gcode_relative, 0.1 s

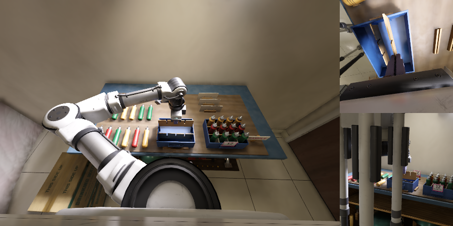R 595 -24 922, 0 -2 -100, 100 -1 0, 2. Base. Camera 245 1 1447, 61 1 -79, 2 -100 0

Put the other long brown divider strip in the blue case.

G91 G1 X0.0 Y-1.1 Z-6.0 A0.2 B0.0 C0.0 S0.0
